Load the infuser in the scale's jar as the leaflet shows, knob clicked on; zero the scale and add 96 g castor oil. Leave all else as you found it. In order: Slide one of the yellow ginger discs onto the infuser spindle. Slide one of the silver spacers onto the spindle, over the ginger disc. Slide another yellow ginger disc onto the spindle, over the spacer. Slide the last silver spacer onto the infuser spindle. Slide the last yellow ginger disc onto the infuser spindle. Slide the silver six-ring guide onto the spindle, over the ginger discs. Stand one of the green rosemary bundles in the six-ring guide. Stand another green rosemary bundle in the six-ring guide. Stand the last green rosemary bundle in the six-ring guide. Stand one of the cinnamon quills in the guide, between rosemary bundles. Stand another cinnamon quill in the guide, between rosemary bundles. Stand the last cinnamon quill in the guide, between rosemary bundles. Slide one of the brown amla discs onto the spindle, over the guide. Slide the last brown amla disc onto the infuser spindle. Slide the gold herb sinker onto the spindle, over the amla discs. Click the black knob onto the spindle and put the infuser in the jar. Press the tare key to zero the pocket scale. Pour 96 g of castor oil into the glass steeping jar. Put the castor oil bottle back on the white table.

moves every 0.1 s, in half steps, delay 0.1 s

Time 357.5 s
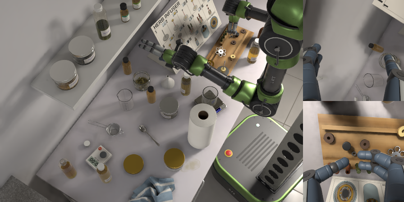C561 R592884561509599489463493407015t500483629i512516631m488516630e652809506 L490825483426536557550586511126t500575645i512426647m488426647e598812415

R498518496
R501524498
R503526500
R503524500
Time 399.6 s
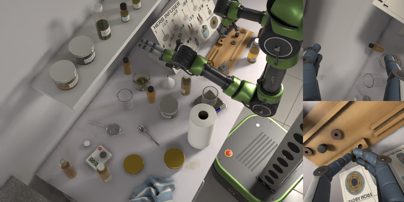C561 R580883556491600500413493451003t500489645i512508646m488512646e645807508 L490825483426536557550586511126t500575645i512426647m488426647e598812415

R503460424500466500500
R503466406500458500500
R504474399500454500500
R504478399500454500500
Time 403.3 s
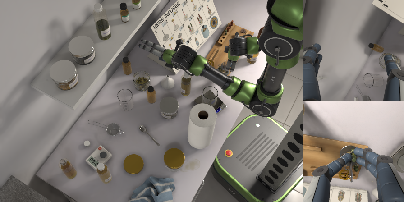C561 R581883503493600493479492403008t500487645i512510646m488514647e667812494 L490825483426536557550586511126t500575645i512426647m488426647e598812415

Ri500504501
R501492498
R502458501t500499500
R502420504
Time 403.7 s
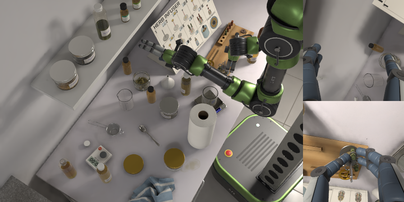C561 R581883503493600493479492403014t500484645i512514646m488516647e667812494 L490825483426536557550586511126t500575645i512426647m488426647e598812415

R503400520500508500500
R504406540500516500500
R505444568500528500500
R505482590500538500500
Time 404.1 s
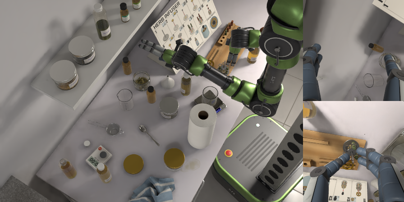C561 R581869505493600494475492403015t500484645i512515647m488516647e667812494 L490825483426536557550586511126t500575645i512426647m488426647e598812415

R507512603500544500500
R507522611501546498500
R508526612501546498500
R508526612501546498500
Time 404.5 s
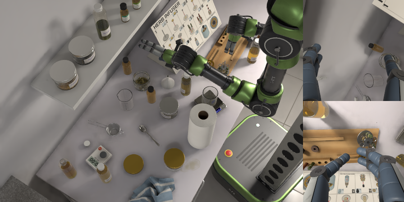C561 R582868521491599495454491411015t500484645i512515647m488516647e664812495 L489825483426536557550586511126t500575645i512426647m488426647e598812415

R507526611501546498500
R507526611501546498500
R507526611501546498500
R508526609502546501500
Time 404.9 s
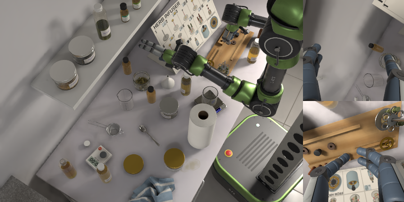C561 R583873539491600497433492426015t500484645i512515647m488516647e657811499 L490825483426536557550586511126t500575645i512426647m488426647e598812415

R507530603502544501500
R508534592503538500500
R504526562501526498500
R504514532
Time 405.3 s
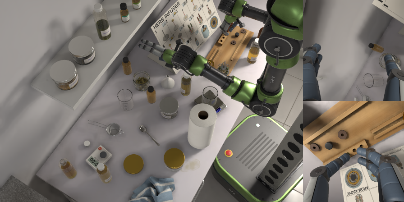C561 R583878557491600499417492445015t500484645i512515647m488516647e649808506 L490825483426536557550586511126t500575645i512426647m488426647e598812415

hold
hold
hold
hold
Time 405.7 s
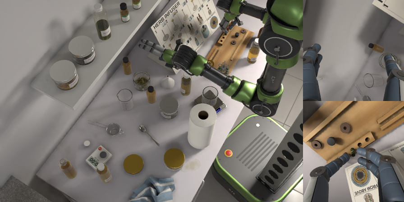C561 R584880561492600500414493450015t500484645i512515647m488516647e646807509 L490825483426536557550586511126t500575645i512426647m488426647e598812415

R500506500
R500512500
R500518500
R500520500
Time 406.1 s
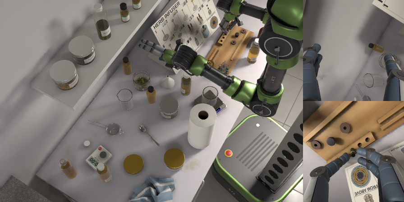C561 R584881561492600500414493450015t500484645i512515647m488516647e646807509 L490825483426536557550586511126t500575645i512426647m488426647e598812415

R501522498
R501522498
R501516498
hold
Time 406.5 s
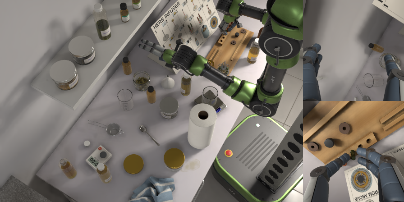C561 R583885561492600500414493450015t500484645i512515647m488516647e645807509 L490825483426536557550586511126t500575645i512426647m488426647e598812415

R503502500
hold
hold
Rt500505500i500495500m500495500
hold
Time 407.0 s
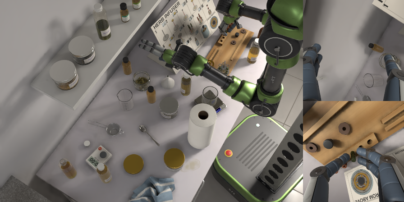C561 R584885561492600500414493450014t500484645i512515647m488515647e645807509 L490825483426536557550586511126t500575645i512426647m488426647e598812415

Rt500505500m500495500
Rt500503499i500497499m500498499
Rt500503499m500497499
Rt500503499i500497499
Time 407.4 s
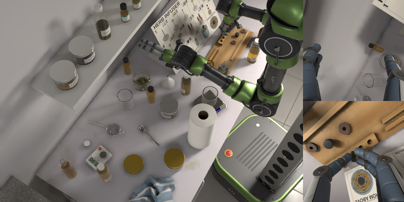C561 R584885561492600500414493450005t500489645i512510646m488511647e645807509 L490825483426536557550586511126t500575645i512426647m488426647e598812415

R501496498
R501488498m500497499
R501478498m500496499
R503468500
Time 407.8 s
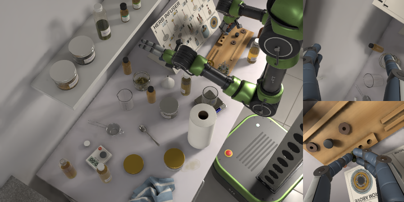C561 R583885561491600500414493450003t500489645i512507646m488512647e645807509 L490825483426536557550586511126t500575645i512426647m488426647e598812415

R500466493500494500500
R500468483500478500500
R497474470500464500500
R497480463502456501500
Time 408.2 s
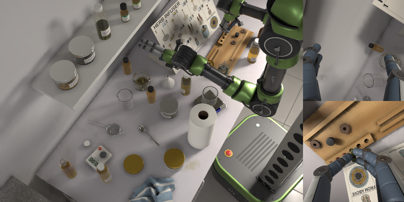C561 R583879560492600499417493445003t500489645i512507646m488511647e647808508 L490825483426536557550586511126t500575645i512426647m488426647e598812415

R496488460500452500500
R496492460500450500500
R496494460500450500500
R496494460500450500500
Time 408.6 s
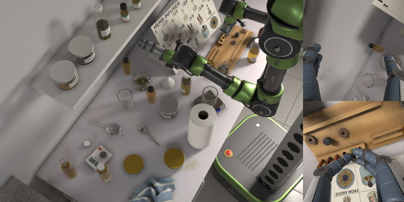C561 R582877553492600497435493425003t500489645i512507646m488511647e652809504 L490825483426536557550586511126t500575645i512426647m488426647e598812415

R496496460500452500500
R496496460499452502500
R496496460499452502500
R496494460500450503500
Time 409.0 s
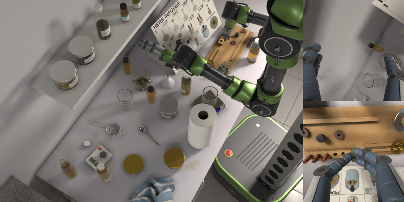C561 R581877547493600495458493410003t500489645i512507646m488511647e656810500 L490825483426536557550586511126t500575645i512426647m488426647e598812415

R496494460502450501500
R496494460502450501500
R498496459500450500500
R496496460500452500500
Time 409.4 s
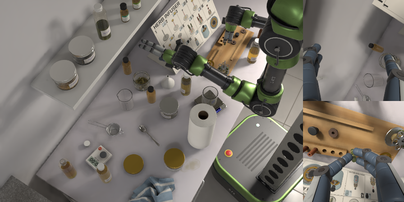C561 R581876540495600494485493401003t500489645i512507646m488511647e661811498 L490825483426536557550586511126t500575645i512426647m488426647e598812415

R496496460500452500500
R496494460499452502500
R496494460499450502500
R496494460500450500500
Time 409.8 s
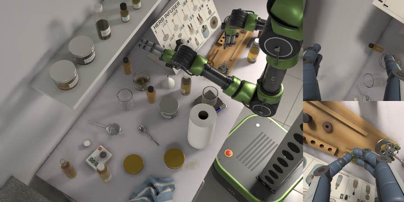C561 R580875534497600492513493401003t500489645i512507646m488511647e666812496 L490825483426536557550586511126t500575645i512426647m488426647e598812415

R495496459500450500500
R495496459500450500500
R496496460499450502500
R496494460499452502500
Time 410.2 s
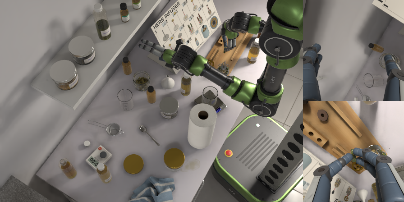C561 R579875527499600492540493409003t500489645i512507646m488511647e669812494 L490825483426536557550586511126t500575645i512426647m488426647e598812415

R496494460499452502500
R498496459500452500500
R496496460500450500500
R495496459500450500500
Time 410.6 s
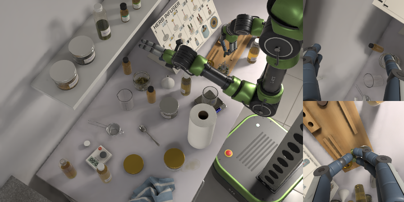C561 R578874521501600492564493423003t500489645i512507646m488511647e672812494 L490825483426536557550586511126t500575645i512426647m488426647e598812415

R496498460499452502500
R496500460499454502500
R498502469499462502500
R500502480500476500500
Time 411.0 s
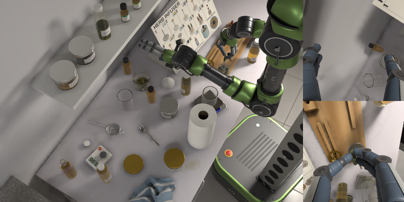C561 R577874514504600492582493443003t500489645i512507646m488511647e674812493 L490825483426536557550586511126t500575645i512426647m488426647e598812415

hold
hold
hold
R500504500496500502500
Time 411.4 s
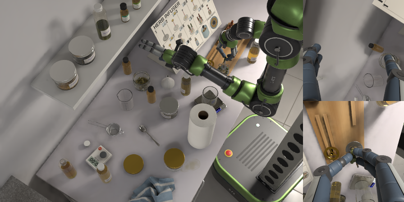C561 R577874513504600493586493450003t500489645i512507646m488511647e675812493 L490825483426536557550586511126t500575645i512426647m488426647e598812415

R503508500493500503500
R503514500
R503520500
R501526498
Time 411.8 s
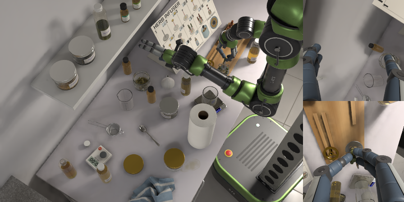C561 R577876513503599490586492450003t500489645i512507646m488511647e675812493 L490825483426536557550586511126t500575645i512426647m488426647e598812415

R501530498
R501534498500500500500
R503534500
R503526500
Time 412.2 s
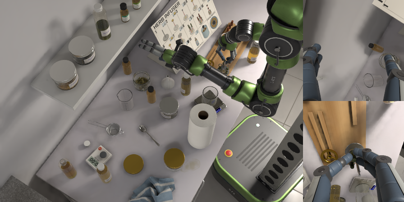C561 R577881513504599490586492450003t500489645i512507646m488511647e674812493 L490825483426536557550586511126t500575645i512426647m488426647e598812415

hold
hold
hold
hold
Rt500501500m500498499
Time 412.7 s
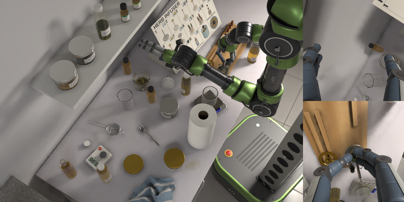C561 R577884513504599490586492450003t500489645i512507646m488511647e674812493 L490825483426536557550586511126t500575645i512426647m488426647e598812415

Rt500499500m500499500
Rt500499500i500502500m500502500
Rt500497500i500503500m500503500
Rt500496500i500505500m500504500
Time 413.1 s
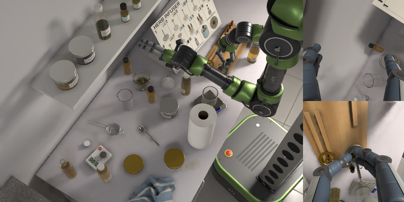C561 R577884513504599490586492450005t500488645i512508646m488512647e674812493 L490825483426536557550586511126t500575645i512426647m488426647e598812415

Ri500505500
Ri500504501
Rt500499500i500503501
R503484510501506498500t500499500i500502501
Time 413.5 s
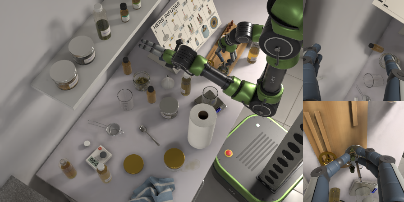C561 R577884513504599490586492450013t500484645i512513646m488515647e674812493 L490825483426536557550586511126t500575645i512426647m488426647e598812415

R504458525501514498500i500502500
R508446547501524498500
R511458567502534497500i500501500
R513478581504542495500
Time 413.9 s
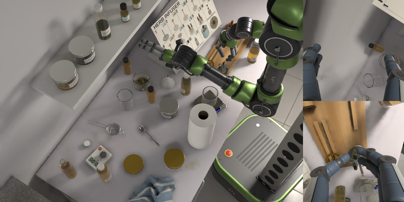C561 R578878517503599490582491443015t500484645i512515646m488516647e674812493 L490825483426536557550586511126t500575645i512426647m488426647e598812415

R513492588504544495500
R513500591504546495500
R513502591504546495500
R515502589505546494500
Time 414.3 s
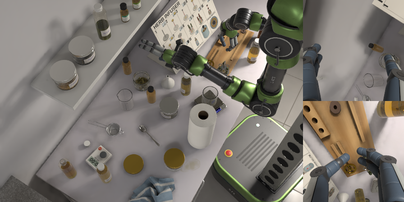C561 R579876532503599490564490424015t500484645i512515646m488516647e670812494 L490825483426536557550586511126t500575645i512426647m488426647e598812415

R515502589506546495500
R515502589506546495500
R513502588505546496500
R515502589504546495500
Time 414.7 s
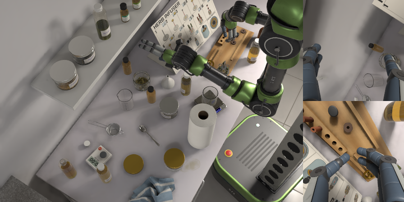C561 R581877547504600491542490410015t500484645i512515646m488516647e665812497 L490825483426536557550586511126t500575645i512426647m488426647e598812415

R513502588504546495500
R514506587504544495500
R513512581505540496500
R511514564505532496500
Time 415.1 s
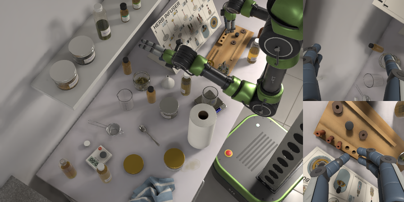C561 R583878561504600491517491402015t500484645i512515646m488516647e658811502 L490825483426536557550586511126t500575645i512426647m488426647e598812415

R508510537504520498500
R504504515
hold
hold
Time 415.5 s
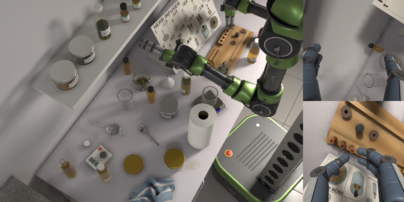C561 R584880568505600493506492400015t500484645i512515646m488516647e654809506 L490825483426536557550586511126t500575645i512426647m488426647e598812415

hold
R500504500
R500510500
R500516500
R500520500
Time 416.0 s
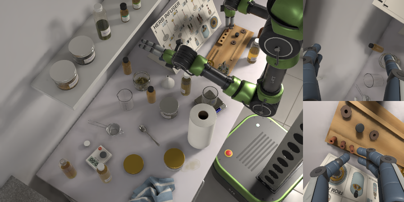C561 R584881568505600493506493400015t500484645i512515646m488516647e653809506 L490825483426536557550586511126t500575645i512426647m488426647e598812415

R500522500
R500522500
R500516500
hold
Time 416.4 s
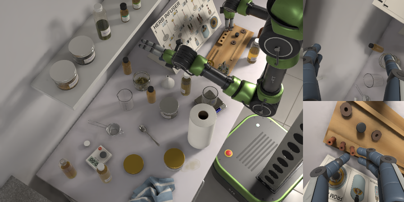C561 R584884568505600493506493400015t500484645i512515646m488516647e652809507 L490825483426536557550586511126t500575645i512426647m488426647e598812415

hold
hold
hold
Rt500505500i500496500m500494499
hold
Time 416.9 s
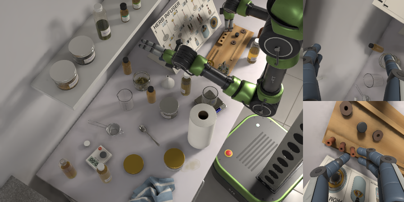C561 R584885568505600493506493400015t500484645i512515646m488516647e652809507 L490825483426536557550586511126t500575645i512426647m488426647e598812415

Rt500505500i500495500m500495500
Rt500502499i500498499m500498499
Rt500503499i500498499m500498499
Rt500503499i500497499m500498499
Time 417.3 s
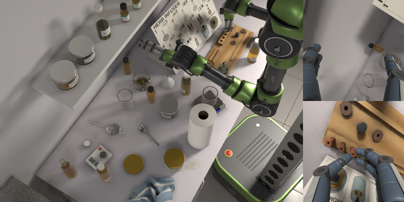C561 R584885568505600493506493400005t500488645i512512646m488510646e652809507 L490825483426536557550586511126t500575645i512426647m488426647e598812415

R503496500
R503488500
R503478500
R501468498
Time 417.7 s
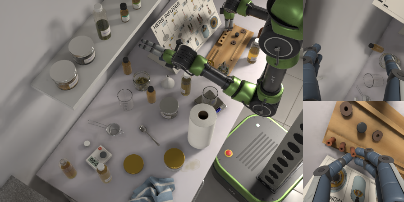C561 R584885568505600493506493400004t500489645i512512646m488508645e652809507 L490825483426536557550586511126t500575645i512426647m488426647e598812415

R499458484500502500500
R492450460500506500500
R484450430500510500500
R478460403498512499500
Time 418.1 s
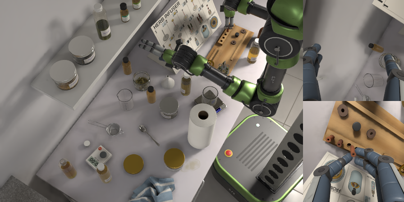C561 R583878565504600493504493400003t500489645i512512646m488508645e654810505 L490825483426536557550586511126t500575645i512426647m488426647e598812415

R475470388498514499500
R474478383498516499500
R474480383500516500500
R472482381500516500500
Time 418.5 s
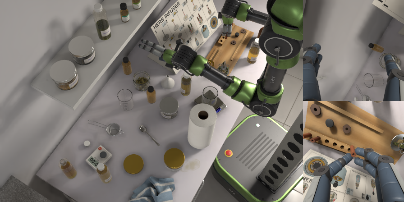C561 R579873547504600493496493400003t500489645i512512646m488508645e656810501 L490825483426536557550586511126t500575645i512426647m488426647e598812415

R472480381499516502500
R473482380497516500500
R473482380497516500500
R472482381498518499500
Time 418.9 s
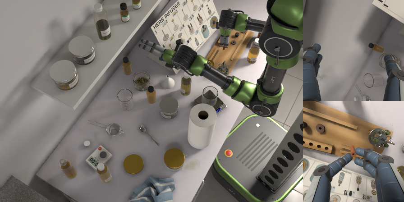C561 R574870527503600493487493401003t500489645i512512646m488508645e655810497 L490825483426536557550586511126t500575645i512426647m488426647e598812415

R476498396498516499500
R482526423
R491542454497506500500
R496534478
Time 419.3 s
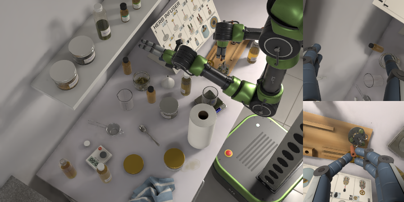C561 R570871511503600492479493402003t500489645i512512646m488508645e652810495 L489825483426536557550586511126t500575645i512426647m488426647e598812415

hold
hold
hold
hold
R502506501498500499500
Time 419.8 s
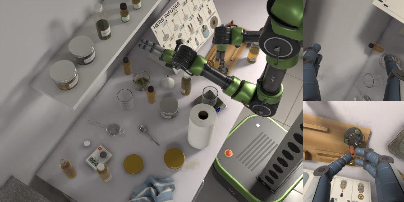C561 R570874510502600491478492403003t500489645i512512646m488508645e651810495 L490825483426536557550586511126t500575645i512426647m488426647e598812415

R502512501497500498500
R502518501
R502522501
R502530501
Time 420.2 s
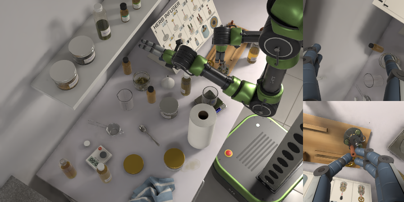C561 R570876510504599490478491403003t500489645i512512646m488508645e650809495 L489825483426536557550586511126t500575645i512426647m488426647e598812415

R503534500
R503526500
R503514500
hold
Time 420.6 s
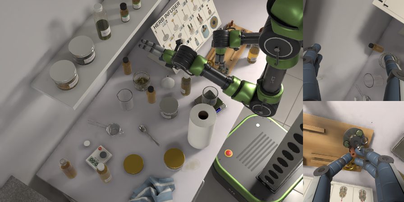C561 R570881510504599490478491403003t500489645i512512646m488508645e649809495 L489825483426536557550586511126t500575645i512426647m488426647e598812415

hold
hold
Rt500501500
Ri500499500
Rt500499500i500501500m500501500
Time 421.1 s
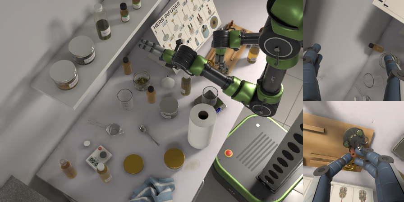C561 R570882510503599490478491403004t500489645i512511646m488508645e649809495 L489825483426536557550586511126t500575645i512426647m488426647e598812415

Rt500498500i500502500m500503500
Rt500497500i500503500
Rt500498500i500502500
R501492498t500498500i500501500m500502501
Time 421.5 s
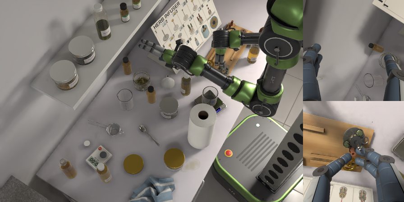C561 R570882510503599490478491403008t500487645i512513647m488510645e649809495 L489825483426536557550586511126t500575645i512426647m488426647e598812415

R503456500m500502501
R502412501m500502501
R505382511500504500500m500502500
R511380525500510500500
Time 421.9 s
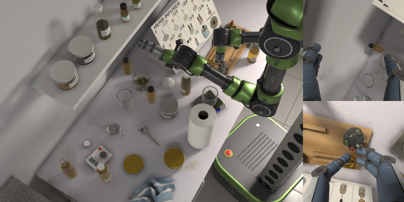C561 R569876510503599490478491403011t500485645i512514647m488512646e650809495 L489825483426536557550586511126t500575645i512426647m488426647e598812415

R524422556502522501500m500501500
R535474589503534502500
R542514614503544502500
R543532622505548504500
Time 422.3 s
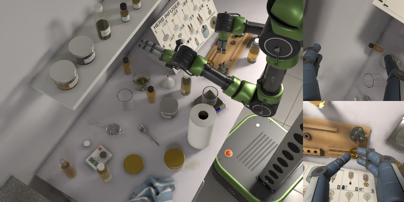C561 R572862517501600490469491405012t500485645i512514647m488514646e651810496 L489825483426536557550586511126t500575645i512426647m488426647e598812415

R543536625505550504500
R545538623506550505500
R545538623506548505500
R545538623506548505500
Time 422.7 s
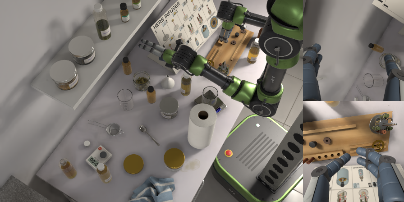C561 R579867538497600492444492417012t500485645i512514647m488514646e652810500 L490825483426536557550586511126t500575645i512426647m488426647e598812415

R545536623505548504500
R544538620505548504500
R542542614505546504500
R538544601505540504500
